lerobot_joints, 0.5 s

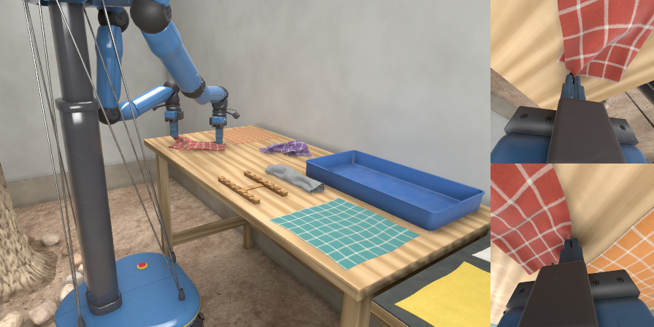R joints -41 43 40 0 -87 -93, 510 162 14, -5 -4 -100, 71 70 -7, 2. L joints 13 -16 126 -2 -108 -59, 331 280 44, 4 4 -100, -71 -70 -5, 2. Torso joints 687. Base. Camera -301 -1316 478, 52 79 -32, 84 -54 1
{"right_j1.pos": -41.3, "right_j2.pos": 43.3, "right_j3.pos": 39.9, "right_j4.pos": 0.0, "right_j5.pos": -86.9, "right_j6.pos": -93.4, "right_grip.pos": 2, "left_j1.pos": 12.9, "left_j2.pos": -15.6, "left_j3.pos": 125.9, "left_j4.pos": -1.8, "left_j5.pos": -107.8, "left_j6.pos": -58.9, "left_grip.pos": 2, "t1.pos": 686.5, "forward.pos": 0.0, "left.pos": 0.0, "turn_left.pos": 0.0}

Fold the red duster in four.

{"right_j1.pos": -41.3, "right_j2.pos": 41.8, "right_j3.pos": 42.4, "right_j4.pos": -0.1, "right_j5.pos": -87.8, "right_j6.pos": -93.3, "right_grip.pos": 0, "left_j1.pos": 12.9, "left_j2.pos": -15.5, "left_j3.pos": 125.8, "left_j4.pos": -1.8, "left_j5.pos": -107.8, "left_j6.pos": -58.8, "left_grip.pos": 6, "t1.pos": 686.4, "forward.pos": 0.0, "left.pos": 0.0, "turn_left.pos": 0.0}
